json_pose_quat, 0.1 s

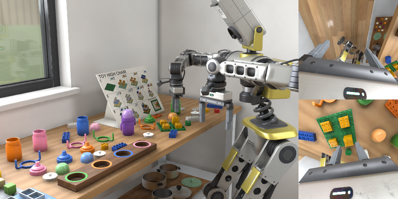R 327 -230 89, 0 0 -100, -1 -100 0, 43. L 311 290 173, 0 0 -100, 50 -87 0, 110. Base. Camera 753 1432 545, -17 -96 -23, -99 17 0
{"right": {"position": [0.327, -0.230, 0.089], "rotation": [0.001, -1.000, 0.004, 0.000], "gripper": 0.043}, "left": {"position": [0.311, 0.290, 0.173], "rotation": [0.001, -0.966, -0.259, 0.001], "gripper": 0.110}, "base": [0.000, 0.000, 0.000]}

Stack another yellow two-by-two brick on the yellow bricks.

{"left": {"position": [0.310, 0.290, 0.172]}, "base": [0.000, 0.000, 0.040]}
